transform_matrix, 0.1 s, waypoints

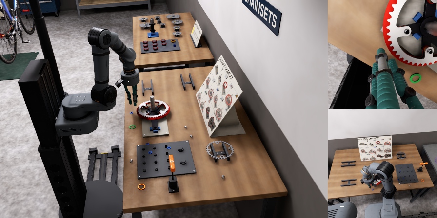R 350 152 68, 1 1 -100, 99 -17 1, 23. Base. Camera 448 -1403 1070, 4 82 -57, 100 -8 -5
matrix: 0.168 0.986 0.008 0.350 0.986 -0.168 0.010 0.152 0.011 0.007 -1.000 0.068; gripper: 0.023
base: 0.000 0.000 0.000

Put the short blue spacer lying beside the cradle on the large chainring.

matrix: 0.157 0.988 0.002 0.330 0.988 -0.157 0.006 0.141 0.006 0.001 -1.000 0.045
